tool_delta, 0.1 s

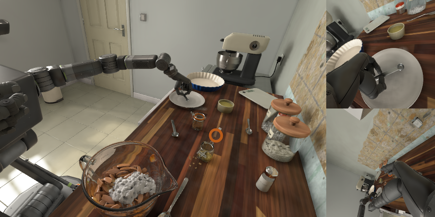R -231 95 197, 34 -7 94, 94 12 -33, 96, tips 15 -12 123, 21 106 124, 4 106 125, -13 107 122, -28 104 102. L 142 446 841, 12 98 -17, -96 7 -26, 0, tips 18 -34 107, 19 -54 108, 6 -44 66, -10 -41 59, -22 -41 53. Camera 1385, 3 54 84, 100 -5 0

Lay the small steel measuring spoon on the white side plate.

R500500500500500500500 L494499513500501496499t501495497i500503499m500500500r500500501l500500500
